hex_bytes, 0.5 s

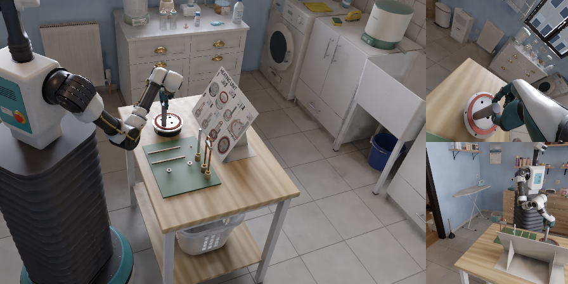R -136 1061 1471, 0 100 0, -31 0 95, 8, tips 8 30 124, 21 62 126, 7 45 70, -10 41 62, -22 41 56. Base. Camera 1233, 6 65 76, 100 -9 0

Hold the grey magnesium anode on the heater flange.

800800800800800800D987F874581E7C58B7828800800800800800800800800800800800800
